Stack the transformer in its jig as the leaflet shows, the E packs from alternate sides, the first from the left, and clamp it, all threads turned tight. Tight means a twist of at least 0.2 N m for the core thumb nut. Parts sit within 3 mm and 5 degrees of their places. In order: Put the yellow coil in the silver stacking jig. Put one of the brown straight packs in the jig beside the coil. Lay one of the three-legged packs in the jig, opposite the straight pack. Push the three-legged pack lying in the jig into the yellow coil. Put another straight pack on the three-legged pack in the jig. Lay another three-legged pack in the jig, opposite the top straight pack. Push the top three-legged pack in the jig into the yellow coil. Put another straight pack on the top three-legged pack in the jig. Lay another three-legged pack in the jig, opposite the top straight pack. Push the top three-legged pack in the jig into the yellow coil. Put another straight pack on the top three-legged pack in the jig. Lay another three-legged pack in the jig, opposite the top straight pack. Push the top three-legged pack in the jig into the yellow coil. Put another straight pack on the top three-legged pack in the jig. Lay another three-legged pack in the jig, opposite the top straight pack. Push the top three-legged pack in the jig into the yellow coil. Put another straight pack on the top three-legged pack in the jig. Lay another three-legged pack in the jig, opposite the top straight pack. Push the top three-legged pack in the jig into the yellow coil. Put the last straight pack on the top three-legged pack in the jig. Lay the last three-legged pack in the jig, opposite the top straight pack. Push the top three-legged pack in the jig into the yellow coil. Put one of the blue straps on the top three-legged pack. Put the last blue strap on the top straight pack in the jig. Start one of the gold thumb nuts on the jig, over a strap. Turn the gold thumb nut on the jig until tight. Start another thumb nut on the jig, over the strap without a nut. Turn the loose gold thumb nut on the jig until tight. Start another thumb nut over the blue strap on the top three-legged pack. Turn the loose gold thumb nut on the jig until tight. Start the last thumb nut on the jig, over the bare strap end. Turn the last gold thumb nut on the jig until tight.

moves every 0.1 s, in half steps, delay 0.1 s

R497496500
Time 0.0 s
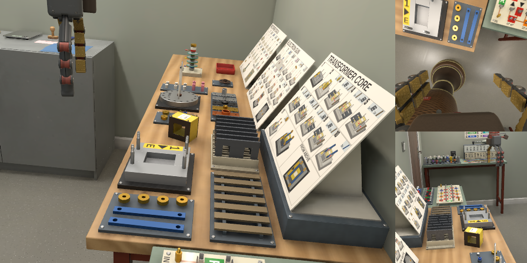C524 R448552410501600500523500403132e366421432

B502502501
B506506503
B513512506
B520519509
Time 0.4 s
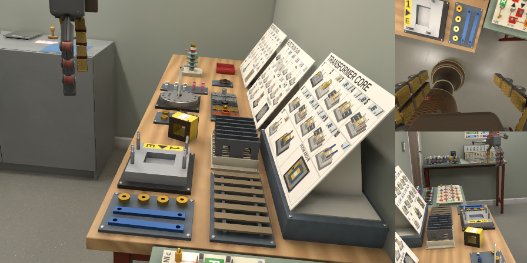C524 R449552412501600500523500403132e367421434

B526525511
B531530514
B536535516
B539538518
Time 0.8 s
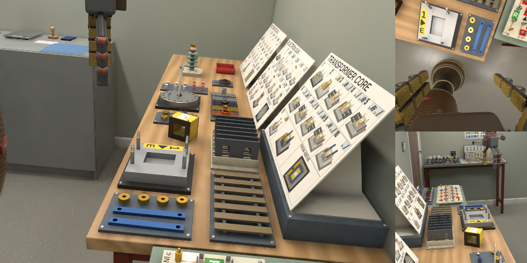C524 R459553430501600500527500404132e375421447

B541540518
B542541519
B542542519
B541541519
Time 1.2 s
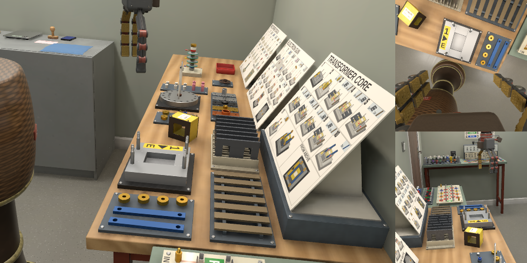C524 R472552458501600500532500405132e387421469

B539538518
B536534516
R497498497 B532530514
B527526512
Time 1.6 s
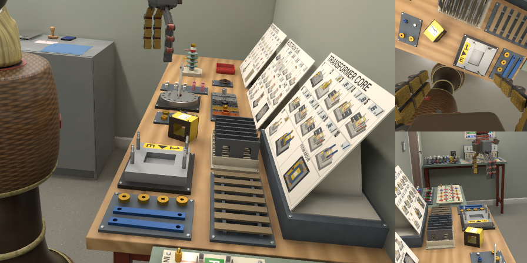C524 R483552484501600500536500407132e397421492

B521520510
B514514507
B507507503
hold
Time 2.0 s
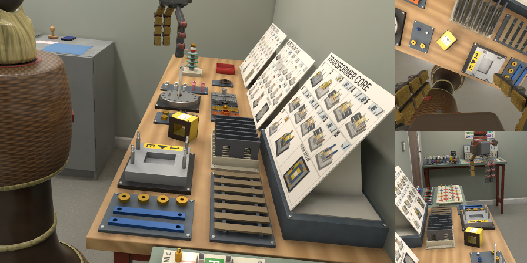C524 R487553497501600500539500408132e402421504

hold
hold
hold
hold
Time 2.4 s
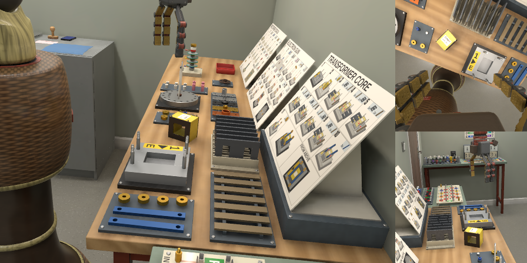C524 R487552496501600500539500408132e403421505

hold
hold
hold
R509534521500522500460
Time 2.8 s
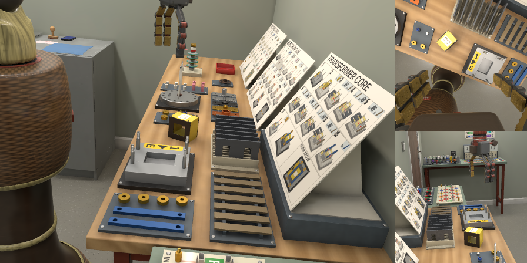C524 R488553497501600500539500408132e403421505

R520572541500542500460
R525598553500552500460
R527596552500552500500
R521596549501552498500
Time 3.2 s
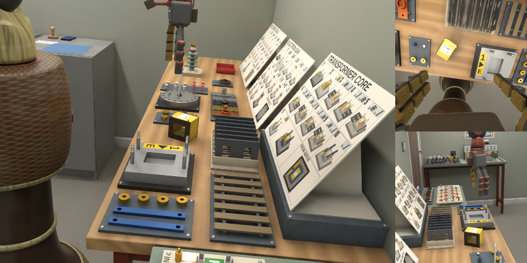C524 R492568505500600500511500401131e413426507

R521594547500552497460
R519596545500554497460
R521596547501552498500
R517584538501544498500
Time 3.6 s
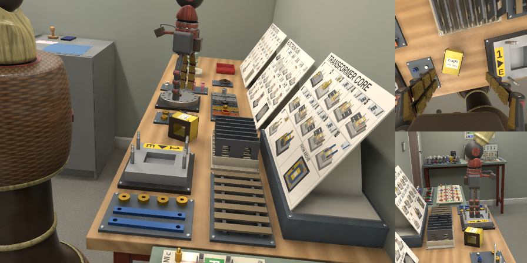C524 R497588514499600499473499404102e429436511

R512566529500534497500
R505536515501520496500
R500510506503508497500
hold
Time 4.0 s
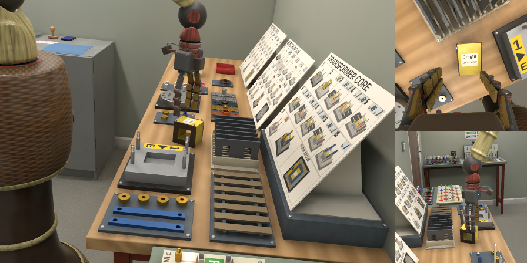C524 R500600519500600500453500412084e439445514

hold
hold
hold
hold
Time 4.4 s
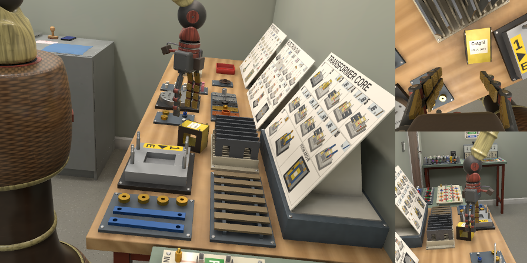C524 R500600519500600500453501412084e439445514

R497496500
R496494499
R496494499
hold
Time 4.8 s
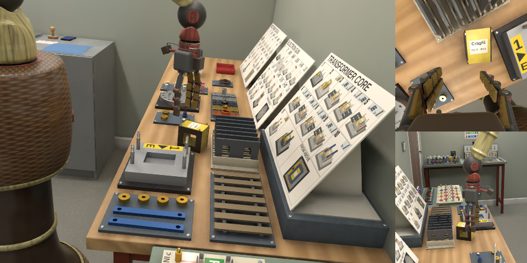C524 R500600519500600500453501412084e439445514

R497496500
hold
R502496494
R518492463500496500500
R537488429500492500500
R541496419500490500500
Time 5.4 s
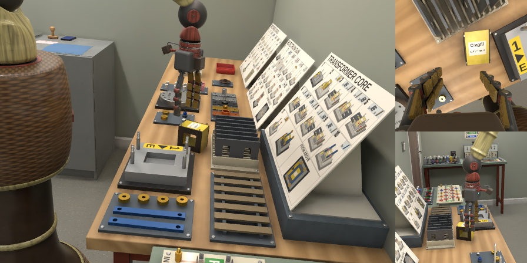C524 R501599517500600500454500411084e439445512

R535506432500492500500
R517508462
hold
hold
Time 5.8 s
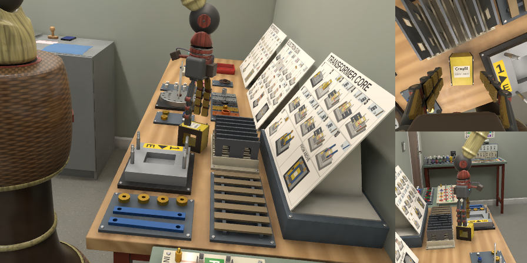C524 R509600503500600501459501409084e443448505

hold
hold
hold
R498520499498498499500
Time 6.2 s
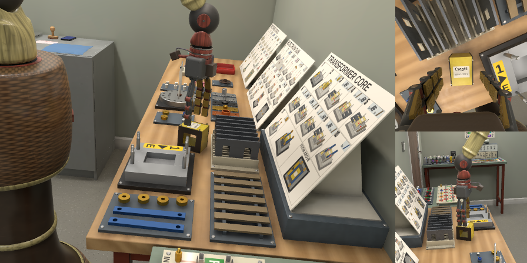C524 R508600503500600500459500409084e443448505

R500540500
R497550500
R500540500
R497522500
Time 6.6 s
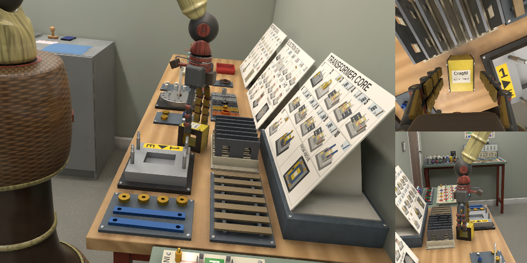C524 R509607503500600500460500408084e447453505

hold
R496496502
R496496502498500499463
hold
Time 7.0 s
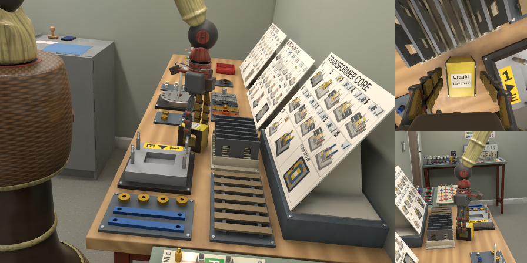C524 R509610503501600500460500408084e448455505

R497498500500500500500
hold
R497496500
hold
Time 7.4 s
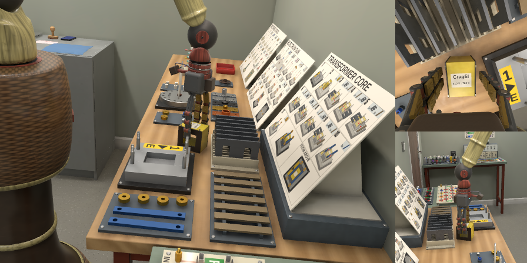C524 R508610503501600499460500408078e448455505

hold
hold
hold
hold
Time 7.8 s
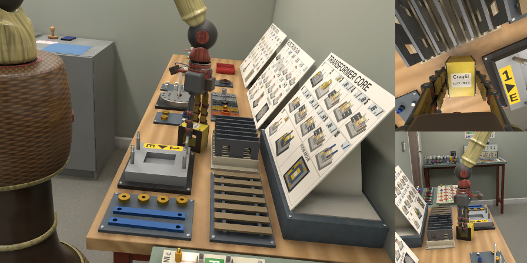C524 R508610503501600500460500408057e448455505

hold
hold
R497468500
R495438496498498499500
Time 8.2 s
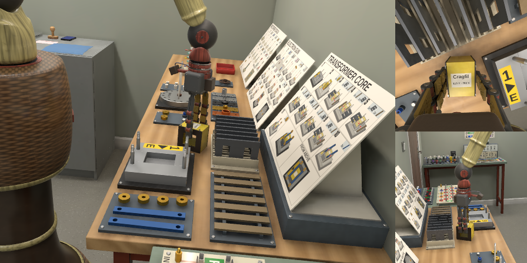C524 R508610503501600500460500408057e448455505

R488410477497492497500
R474400454497486497500
R463410436498482499500
R460422426497482500500
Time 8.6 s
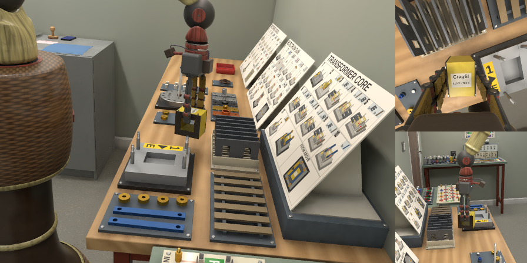C524 R505594497502600498466499406057e439445504

R456438423494482500500
R457446418494482498500
R452462414496482499500
R451480413496482499500
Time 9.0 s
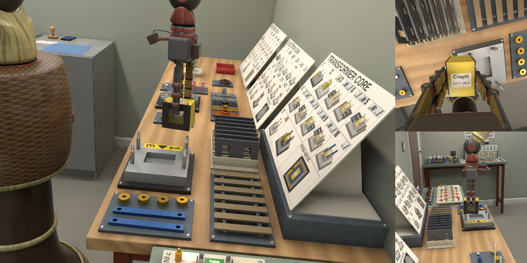C524 R495583480503600496479497402057e427436498

R454516421496482499500
R462546433496484499500
R474562459496486499500
R490556481496488499500
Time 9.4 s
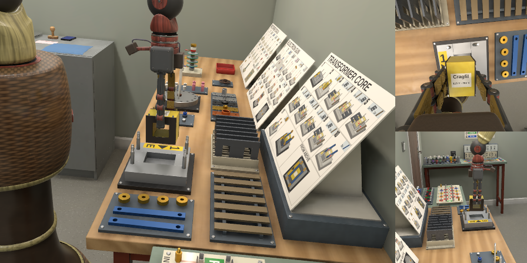C524 R486590465504600494491495401057e424436490

R497530497
R499506502
hold
hold
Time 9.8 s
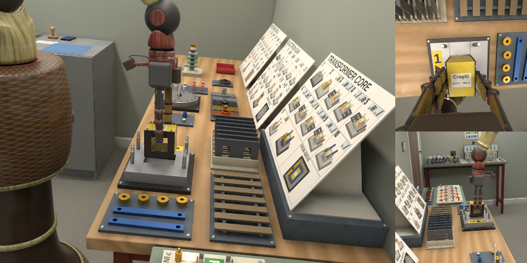C524 R486596464505600493495493400057e428440488

hold
hold
R500500500498498499500
R498506499
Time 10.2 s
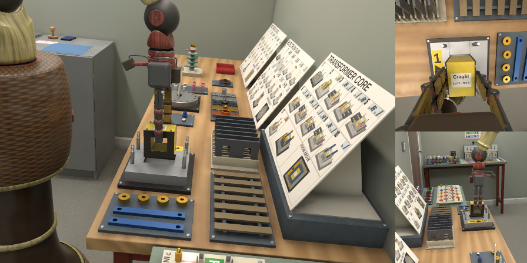C524 R486597463505600493495493400057e428440488

R498508499
R497504500498500499500
R495498503
R493494505500500500500
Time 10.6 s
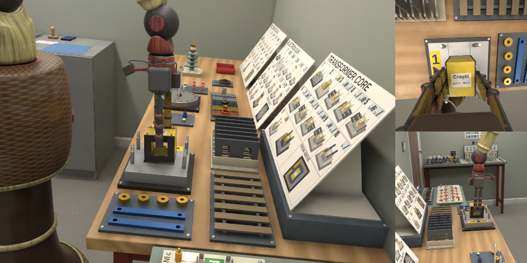C524 R486600463506600492496492400057e429442487

R497494500506500505500
R501500496512500508500
R502504494510500506500
R501508496506500502500
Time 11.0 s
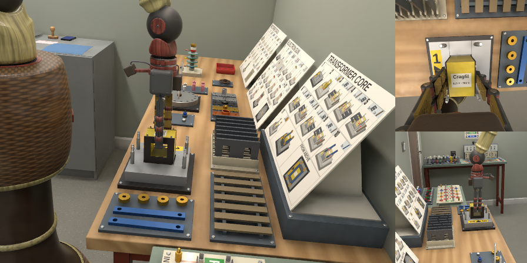C524 R487601463502600498496498400057e431443485

R500506500
R497506500
R499502502
R497498500
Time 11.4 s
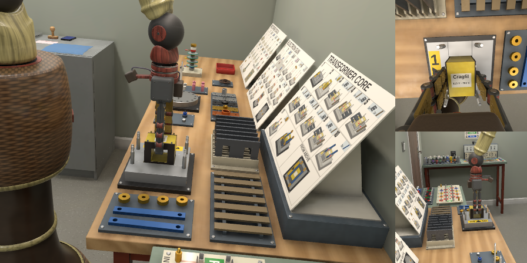C524 R487604462501600499496499400057e434446483

R497494500
hold
hold
R497496500500500500522
hold
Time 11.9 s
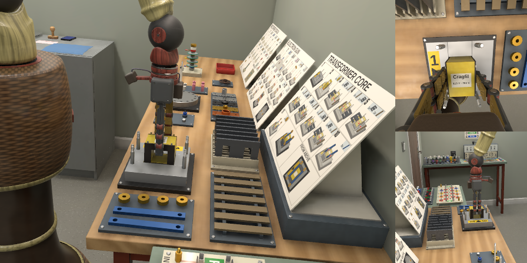C524 R487605462501600499496499400057e434446483

hold
hold
hold
R496498502
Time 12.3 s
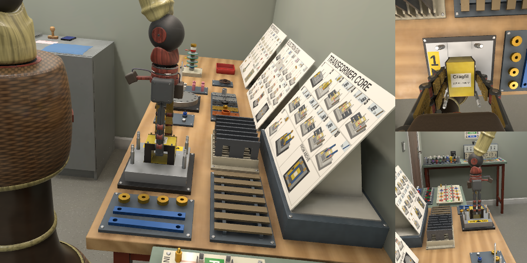C524 R487604462501600499496499400064e434446483

hold
hold
hold
hold
hold
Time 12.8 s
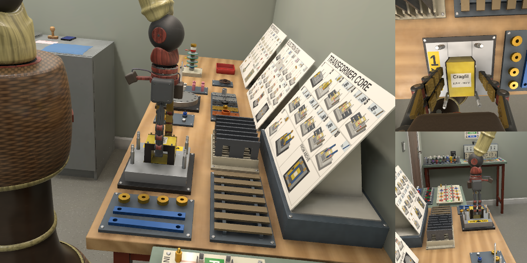C524 R487605462501600499496499400079e434446483

hold
R496496502
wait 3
R499460502500500500460
R510428501500500500460
R549434495500500497460
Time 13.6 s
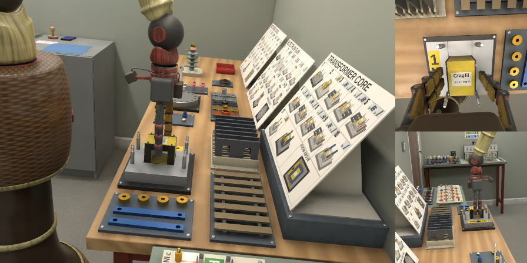C524 R487603462501600499496499400079e433445484

R586472489
R611504484
R614522484501500498460
R601540487501500496460
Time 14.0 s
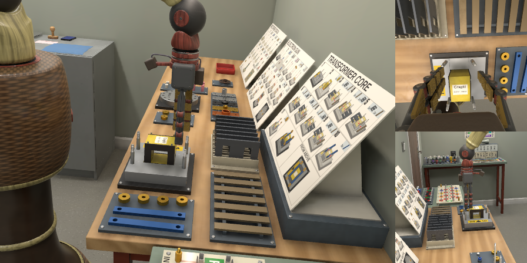C524 R502595460501600499496499400070e437446484

R583554489500500494461
R552562495
R527560497
R508538499
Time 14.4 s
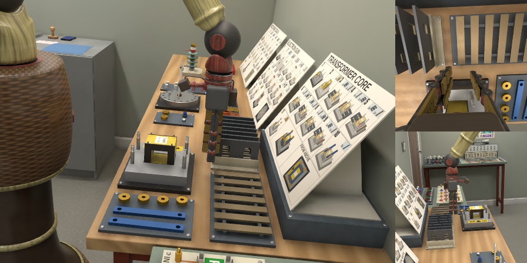C524 R520606457502600500496500400035e450460481

hold
hold
hold
R497508500500500497500
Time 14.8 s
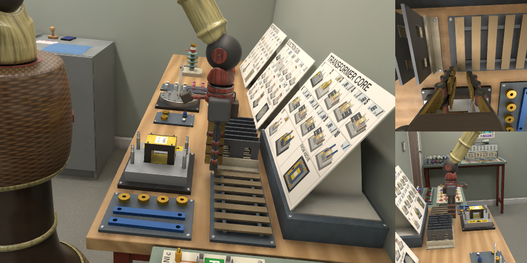C524 R522612457503600499496500400023e453464480

R500520500
R498524499500500497500
R500516500
R497508500
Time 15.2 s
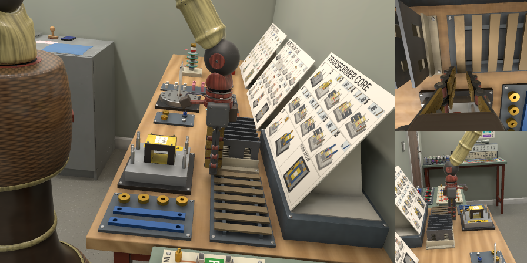C524 R522615457505600499496500400023e454466479

hold
hold
R496496502500500500477
hold
hold
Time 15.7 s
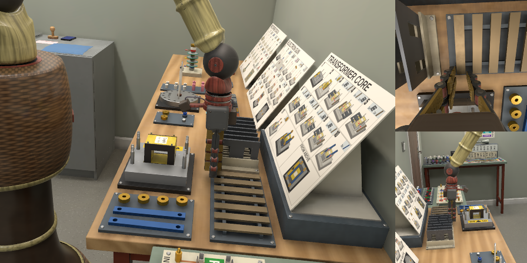C524 R522617457505600499496500400023e454467479

hold
hold
hold
hold
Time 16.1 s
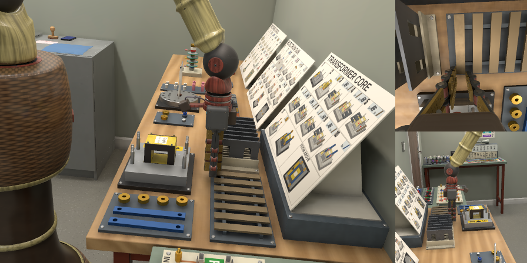C524 R522617457505600499496500400020e454467479

hold
hold
hold
R493462499
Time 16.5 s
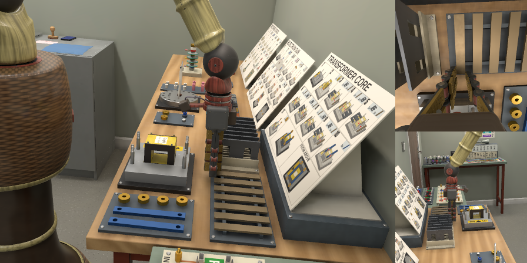C524 R522617457505600499496500400019e454467479

R483428498
R456406496
R423414495
R406428490
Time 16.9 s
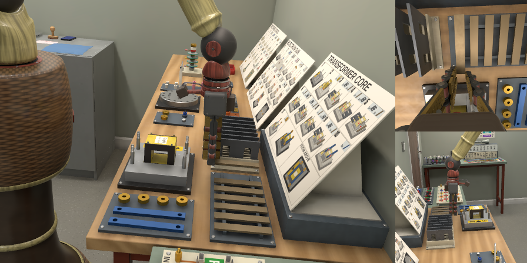C524 R518606456505600499496499400019e448458480

R396442490
R389458489502500504500
R386468489
R383482489
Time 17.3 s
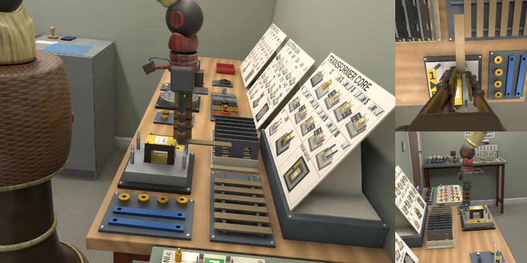C524 R497593454505600499496500400019e432443481

R386494489
R404512492
R431524494
R464520498
